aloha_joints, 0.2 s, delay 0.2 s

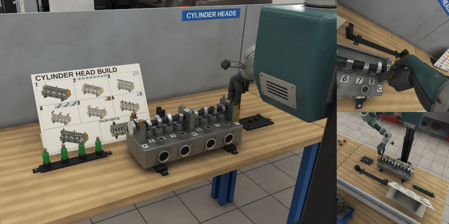R joints 85 53 -112 132 -147 84 -68, 443 -149 175, 1 2 -100, 93 -35 0, 9, tips 14 35 124, 24 60 125, 6 57 125, -10 40 63, -21 39 57. Torso joints 847. Base. Camera -423 636 640, 79 -45 -42, -48 -88 3
[1.489, 0.918, -1.962, 2.300, -2.562, 1.461, -1.193, 0.09, 0.014, 0.035, 0.124, 0.024, 0.060, 0.125, 0.006, 0.057, 0.125, -0.010, 0.040, 0.063, -0.021, 0.039, 0.057, 0.847, 0.000, 0.000, 0.000]

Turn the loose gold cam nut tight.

[1.488, 0.634, -1.897, 2.064, -2.083, 1.862, -0.415, 0.00, 0.017, 0.048, 0.120, 0.023, 0.053, 0.123, 0.006, 0.052, 0.123, -0.010, 0.040, 0.058, -0.021, 0.039, 0.053, 0.848, 0.000, 0.000, 0.000]
